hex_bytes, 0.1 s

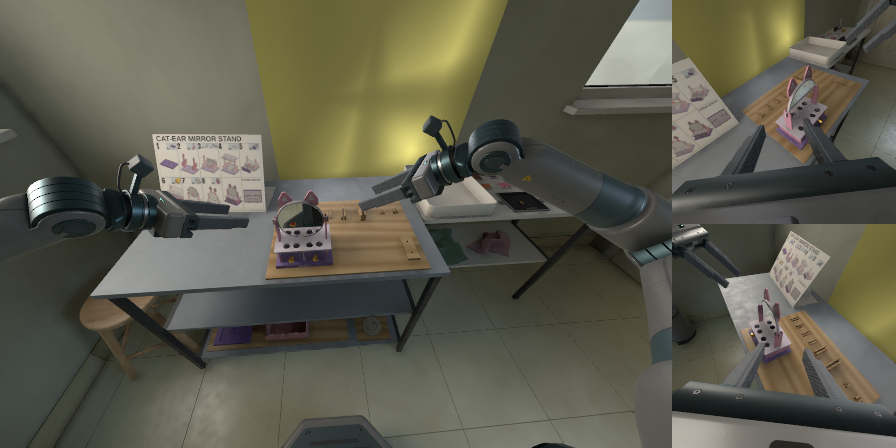R 88 321 456, -67 64 38, 50 0 87, 70. L -250 351 417, 51 59 63, 79 -1 -62, 70. Base. Head -3 42. Camera 589, 0 67 74, 100 0 0

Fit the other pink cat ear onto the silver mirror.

done
